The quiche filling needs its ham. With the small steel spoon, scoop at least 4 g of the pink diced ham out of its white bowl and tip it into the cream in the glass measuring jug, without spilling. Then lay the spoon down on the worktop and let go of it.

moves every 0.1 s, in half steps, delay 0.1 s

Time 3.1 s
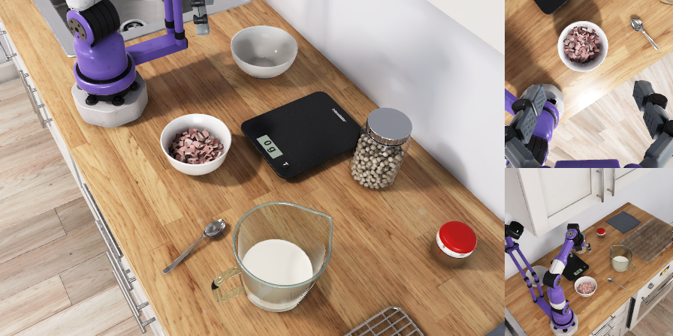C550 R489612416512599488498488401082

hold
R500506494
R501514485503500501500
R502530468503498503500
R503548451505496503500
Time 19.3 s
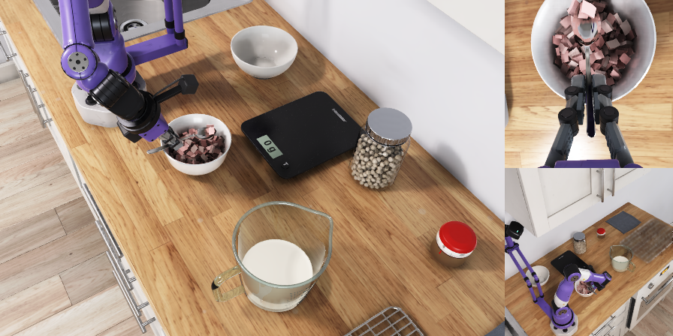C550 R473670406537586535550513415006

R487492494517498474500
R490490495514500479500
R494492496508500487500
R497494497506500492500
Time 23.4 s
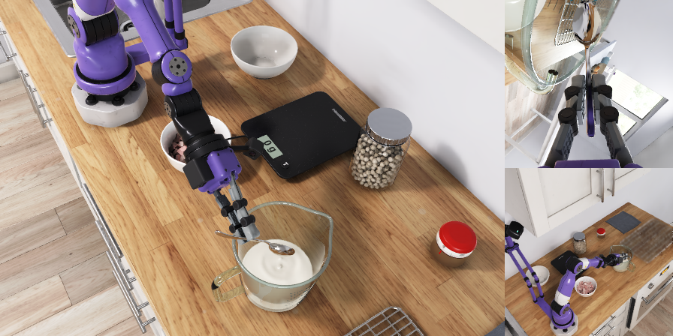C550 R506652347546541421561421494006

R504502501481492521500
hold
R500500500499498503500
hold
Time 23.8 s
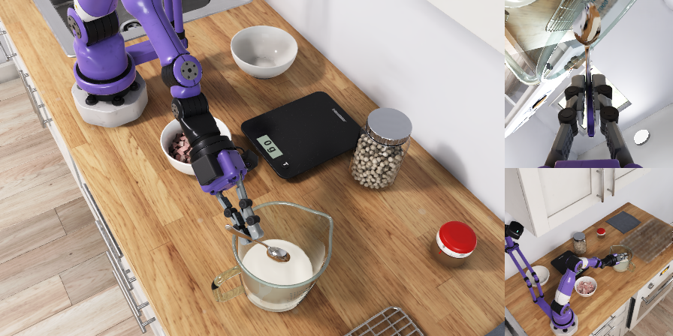C550 R507652348544536418574433510006

hold
hold
R496494508508506493500
R488488516519514488500
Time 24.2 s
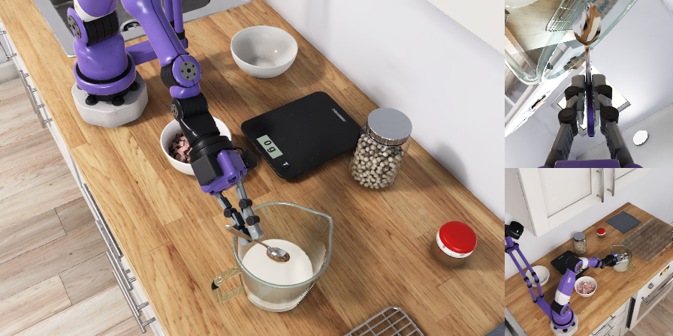C550 R506652348544537418573433509006

R476480529535528478500
R467472540548540468500
R460468551553550464500
R455470556552554466500
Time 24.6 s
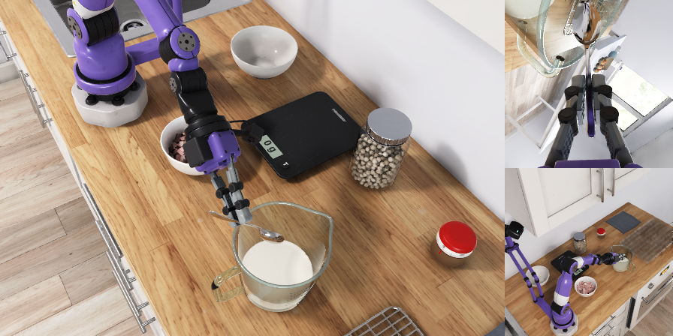C550 R502648354536550421561423479006

R453476562549554476500
R448486567549550488500
R447500570545540504500
R446512572542528518500
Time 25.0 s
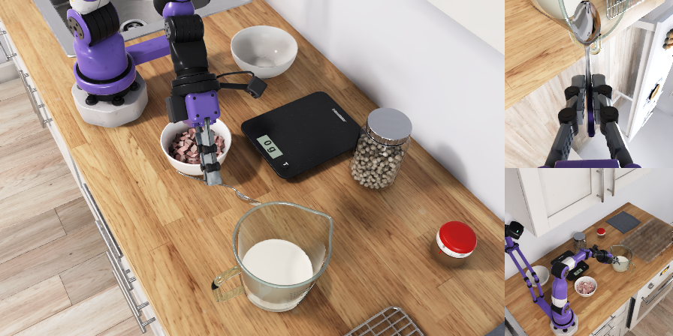C550 R491642367518572433529431433006

R446520574542518526500
R447522576543514530500
R447524576544512532500
R447524576544510532500
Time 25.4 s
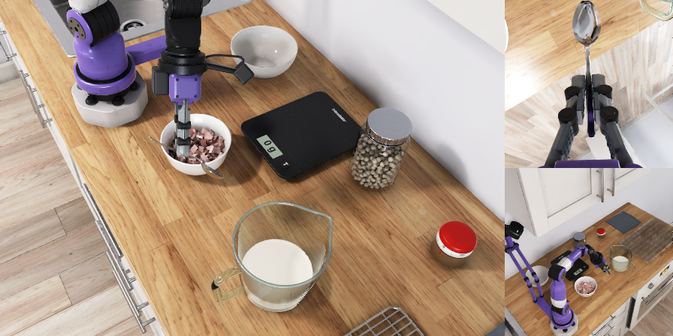C550 R479646384495590457526460412006

R449522575543510530500
R453520570540510527500
R465514553531508519500
R478508535521506512500
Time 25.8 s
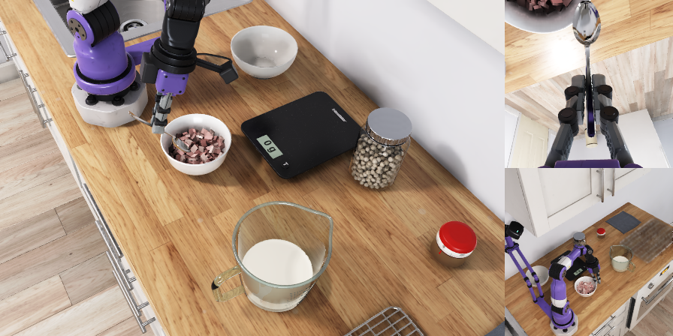C550 R468650400472595487524494403006

R490504516511502507500
R497502505
hold
hold
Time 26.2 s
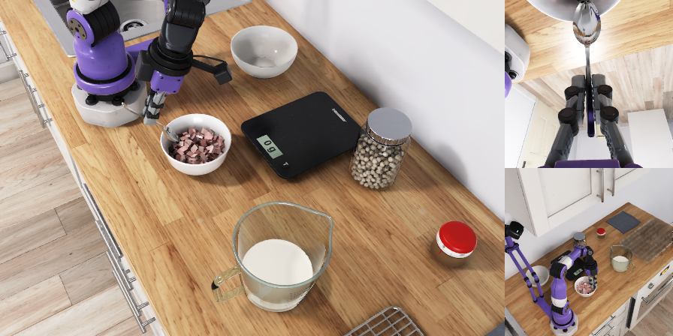C550 R465651404466594497522505403006

R502508499499500503500
R503518501
R504532501499498503500
R507540502496496501500
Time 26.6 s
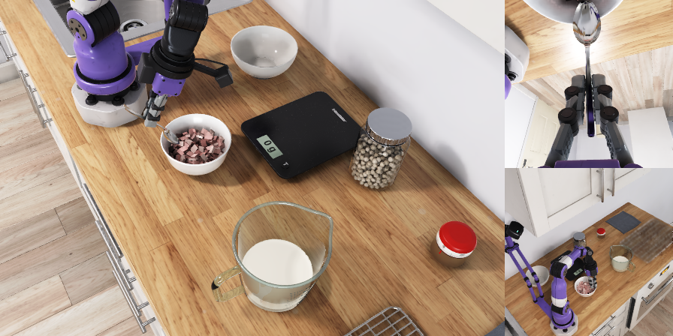C550 R465653404465594497522505403006

R509544503497496499500
R512544505500498494500
R518542505503500484500
R525538507505500477500
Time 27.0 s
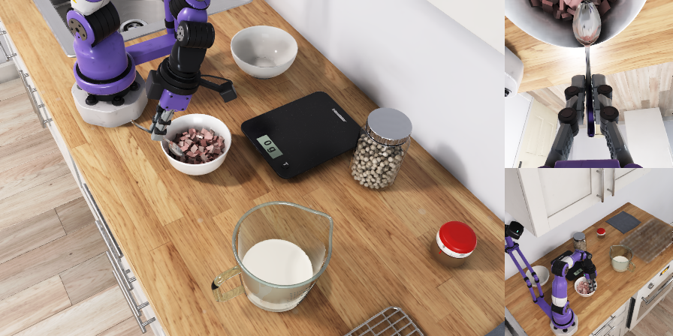C550 R467663405466594495524503403006

R528530508507500470500
R523522507510500465500
R516514505511500463500
R509512503511500463500
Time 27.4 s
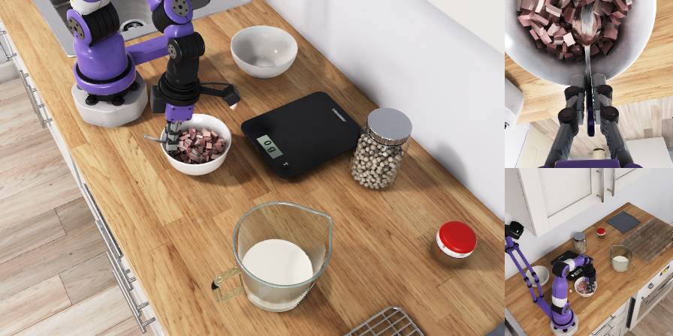C550 R473670407485599500525504403006

R509510503511500463500
R511508503512500465500
R504500501510500465500
R495492497510500465500
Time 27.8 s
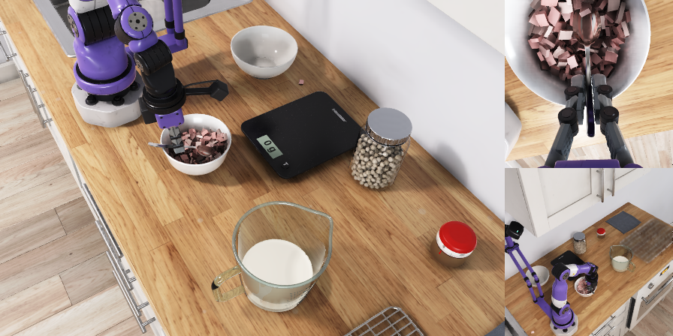C550 R475673407513599509526505404006

R486486496510500465500
R481484493510500467500
R481488493510500467500
R484492495509500468500
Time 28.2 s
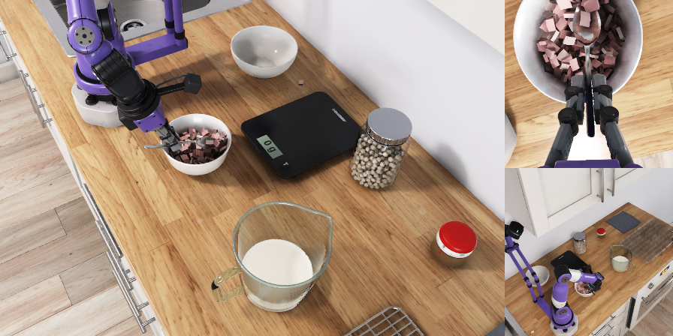C550 R473670406539591516527505404006

R487492498507500470500
R489490497507498477500
R492492496505498484500
R496494499503500491500
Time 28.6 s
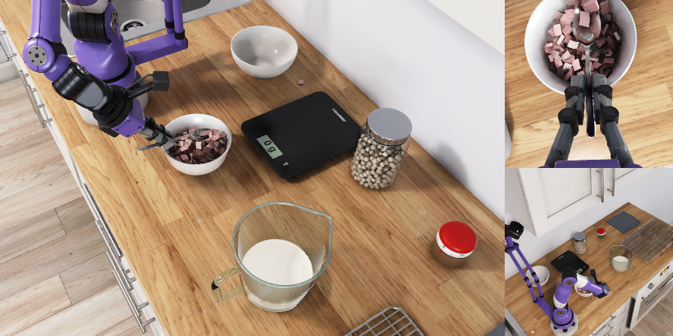C550 R469668405558579521529505404006

hold
R500500500502500499500
hold
hold
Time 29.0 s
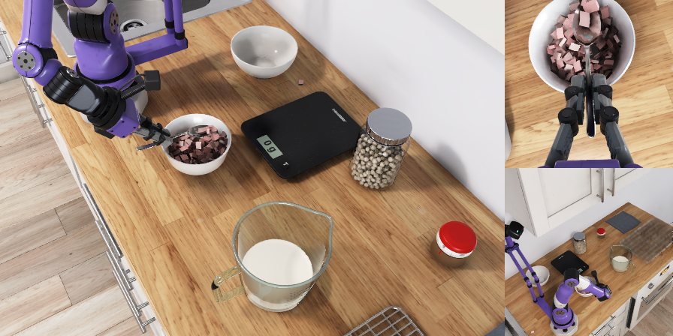C550 R469667405561576523529505404006

hold
R497498499497498505500
R496498495495494512500
R496496493493490523500
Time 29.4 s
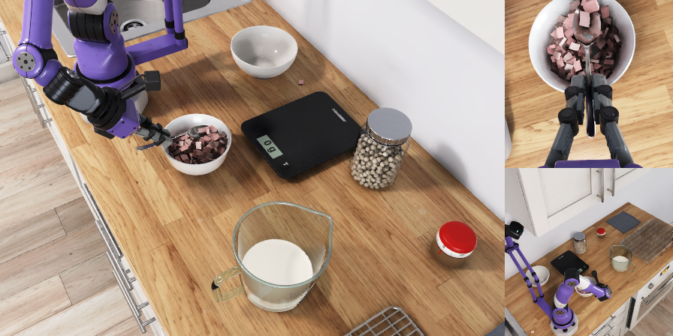C550 R469667405560577523529505405006

R493494492488486533500
R494492489483482539500
R497488490482480542500
R499484492480480542500
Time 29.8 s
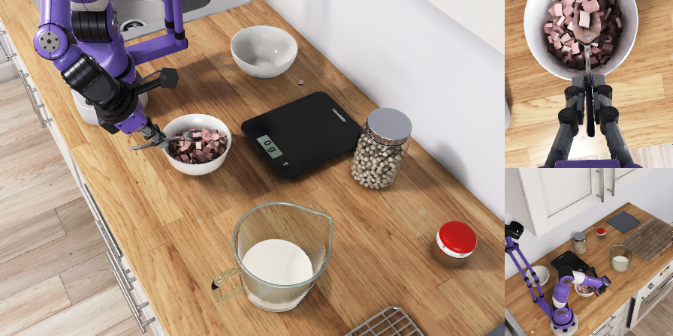C550 R468666403538590520538505408006

R499484492479478540500
R503484495479478538500
R503484497478480535500
R503484497477480533500
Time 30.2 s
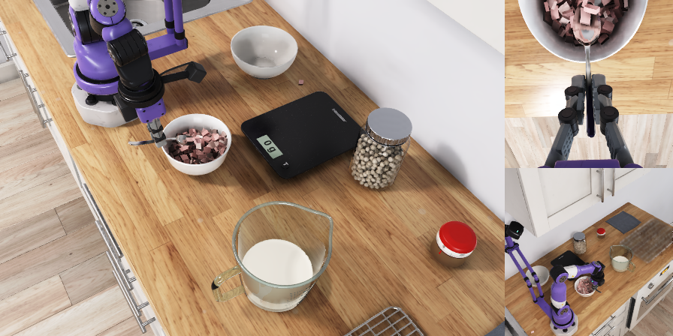C550 R468662402505599509552505414006

R504486499476478531500
R500488500474478529500
R498488501475480527500
R498490501481486521500
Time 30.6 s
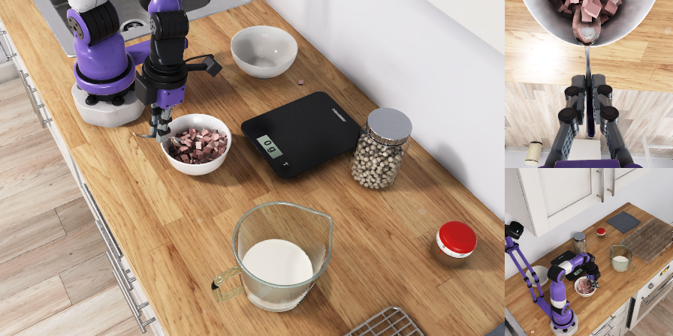C550 R468659401482598489564503423006

R498494501488492514500
hold
R498498501
hold
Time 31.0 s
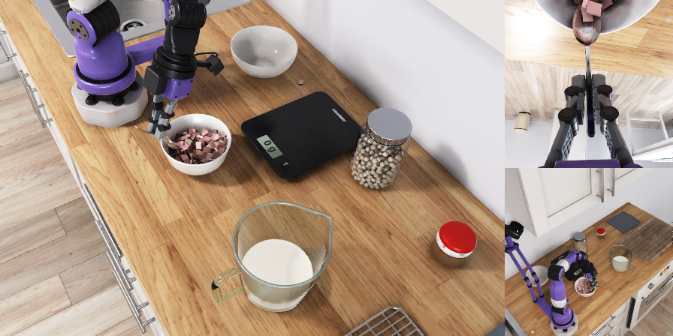C550 R468657402473593477570503428006

R500500500498500501500
hold
hold
R500508500
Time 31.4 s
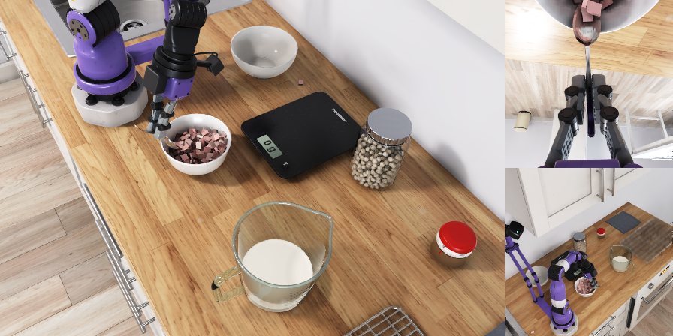C550 R468657402472593476570502428006

R503518501
R506530504503500497500
R509538510506500494500
R514540517513500489500
